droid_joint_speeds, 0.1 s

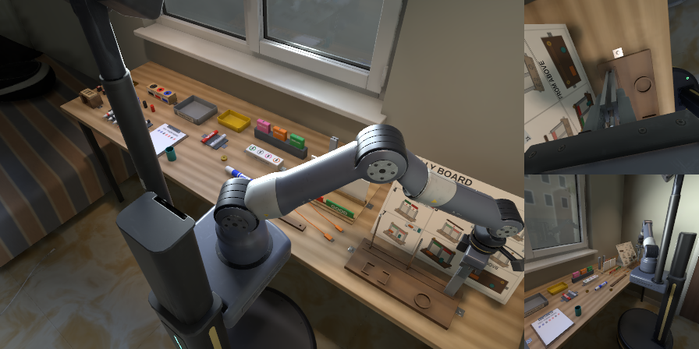R joints 60 61 53 0 66 -150, 357 -521 922, 0 0 -100, -100 1 0, 19. Torso joints 554. Base. Camera -342 -417 1792, 54 45 -71, 61 -79 -4

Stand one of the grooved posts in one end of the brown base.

[0.00, 0.02, -0.02, -0.01, 0.02, 0.00, 0.68, 0.000, 0.000, 0.000, 0.00]
